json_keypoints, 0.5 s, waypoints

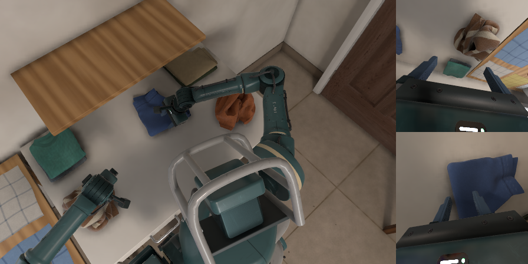R 501 -164 835, 32 24 -92, 94 -20 27, 50. L 394 198 988, 41 6 -91, -14 99 0, 110. Base. Camera 7 129 1891, 31 -30 -90, -68 -73 1
{"right": {"points": [463.2, -193.3, 945.3, 468.2, -157.5, 825.7, 533.8, -171.1, 844.6]}, "left": {"points": [344.1, 190.2, 1096.8, 384.6, 261.9, 987.9, 402.6, 133.1, 987.5]}, "base": [0.0, 0.0, 0.000]}

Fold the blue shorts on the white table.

{"right": {"points": [465.9, -193.3, 909.3, 470.5, -157.5, 789.7, 536.2, -170.6, 808.6]}, "left": {"points": [344.3, 190.1, 1096.8, 384.8, 261.8, 987.9, 402.9, 133.0, 987.5]}, "base": [-0.2, 0.0, 0.000]}
